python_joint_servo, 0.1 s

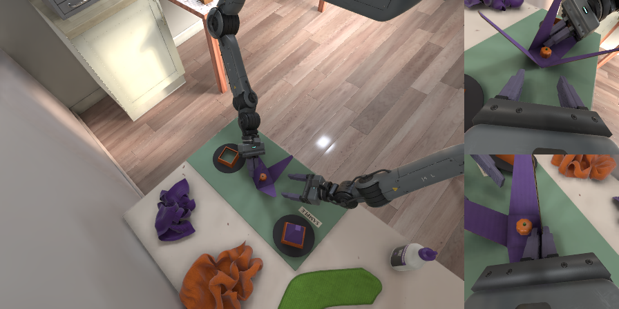R joints 24 27 -87 74 13 -9 -163, 421 -3 28, 54 59 -59, 84 -43 34, 9. L joints 17 43 -73 75 -9 23 -154, 372 133 41, 31 -81 -49, -93 -37 2, 67. Torso joints 674. Base. Camera 677 277 892, -26 -41 -87, -71 70 -11
right.servo_j([0.413, 0.465, -1.518, 1.297, 0.219, -0.163, -2.838])
right.gripper.move(0.009)
left.servo_j([0.298, 0.756, -1.265, 1.313, -0.162, 0.403, -2.695])
left.gripper.move(0.067)
torso.move(0.674)
base.move(0.000, 0.000, 0.000)

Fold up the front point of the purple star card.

right.servo_j([0.410, 0.461, -1.521, 1.288, 0.213, -0.171, -2.837])
right.gripper.move(0.010)
left.servo_j([0.304, 0.756, -1.276, 1.311, -0.162, 0.403, -2.715])
